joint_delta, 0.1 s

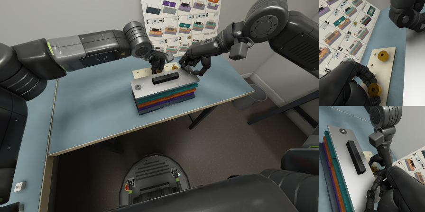R joints 111 69 -81 120 98 -66 5, 462 -212 106, 0 0 -100, 66 75 0, 9, tips 17 30 107, 18 63 109, 6 45 65, -10 42 58, -22 41 53. L joints 106 10 -93 84 -109 58 -141, 574 -105 22, 0 1 -100, -75 66 1, 24, tips 14 -27 124, 24 -67 125, 6 -65 125, -10 -41 62, -21 -39 57. Torso joints 145. Base. Camera 178 -18 402, 47 -13 -87, -20 -98 4

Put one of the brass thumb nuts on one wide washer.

R497502499501498503499491t500503498i500494497m500500500r500500500l500500500 L506501504500507505497484t502486496i499509498m500506498r500500497l500500498 B500500500
